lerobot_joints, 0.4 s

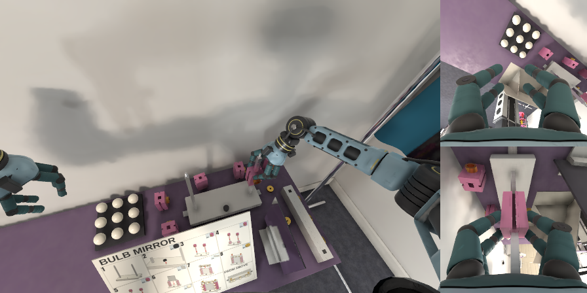R joints 54 44 -73 79 -83 69 10, 475 -152 948, -15 49 -86, -96 -26 1, 33, tips 19 -24 130, 19 26 131, -19 25 131, -19 -24 131. L joints 91 103 -90 128 -89 89 -19, 329 401 1121, 1 -3 -100, 72 -69 3, 34, tips 19 25 131, 19 -25 131, -19 -25 131, -19 25 131. Torso joints 852. Base. Head -2 52. Camera 127 -3 1545, 62 -3 -79, -4 -100 0
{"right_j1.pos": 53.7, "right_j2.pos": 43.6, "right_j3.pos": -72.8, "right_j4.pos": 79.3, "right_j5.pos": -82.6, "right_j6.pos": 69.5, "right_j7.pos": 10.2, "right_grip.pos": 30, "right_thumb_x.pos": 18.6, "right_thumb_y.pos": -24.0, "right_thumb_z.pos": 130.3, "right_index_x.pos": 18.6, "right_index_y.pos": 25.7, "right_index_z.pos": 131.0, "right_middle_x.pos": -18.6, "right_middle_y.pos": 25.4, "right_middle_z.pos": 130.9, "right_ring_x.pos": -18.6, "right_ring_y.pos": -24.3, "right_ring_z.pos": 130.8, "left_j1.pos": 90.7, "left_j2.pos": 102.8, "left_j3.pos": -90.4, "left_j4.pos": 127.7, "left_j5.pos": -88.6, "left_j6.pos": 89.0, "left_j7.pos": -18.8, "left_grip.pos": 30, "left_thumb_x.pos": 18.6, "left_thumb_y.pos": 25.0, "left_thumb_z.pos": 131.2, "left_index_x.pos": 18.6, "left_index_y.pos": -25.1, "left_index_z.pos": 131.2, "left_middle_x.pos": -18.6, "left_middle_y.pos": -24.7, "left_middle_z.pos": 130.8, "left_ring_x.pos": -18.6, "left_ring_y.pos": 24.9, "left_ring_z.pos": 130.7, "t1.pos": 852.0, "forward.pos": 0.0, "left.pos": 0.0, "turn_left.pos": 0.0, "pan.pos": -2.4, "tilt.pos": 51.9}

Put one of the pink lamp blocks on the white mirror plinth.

{"right_j1.pos": 47.6, "right_j2.pos": 34.3, "right_j3.pos": -74.3, "right_j4.pos": 62.0, "right_j5.pos": -83.2, "right_j6.pos": 63.1, "right_j7.pos": -1.2, "right_grip.pos": 17, "right_thumb_x.pos": 18.6, "right_thumb_y.pos": -4.9, "right_thumb_z.pos": 123.3, "right_index_x.pos": 18.6, "right_index_y.pos": -7.2, "right_index_z.pos": 116.0, "right_middle_x.pos": -18.6, "right_middle_y.pos": -6.5, "right_middle_z.pos": 117.2, "right_ring_x.pos": -18.6, "right_ring_y.pos": 5.7, "right_ring_z.pos": 117.8, "left_j1.pos": 90.7, "left_j2.pos": 102.8, "left_j3.pos": -90.4, "left_j4.pos": 127.6, "left_j5.pos": -88.6, "left_j6.pos": 89.0, "left_j7.pos": -18.8, "left_grip.pos": 30, "left_thumb_x.pos": 18.6, "left_thumb_y.pos": 25.6, "left_thumb_z.pos": 131.1, "left_index_x.pos": 18.6, "left_index_y.pos": -25.2, "left_index_z.pos": 131.1, "left_middle_x.pos": -18.6, "left_middle_y.pos": -24.8, "left_middle_z.pos": 130.7, "left_ring_x.pos": -18.6, "left_ring_y.pos": 25.0, "left_ring_z.pos": 130.6, "t1.pos": 852.0, "forward.pos": 0.0, "left.pos": 0.1, "turn_left.pos": 0.0, "pan.pos": -2.3, "tilt.pos": 51.9}
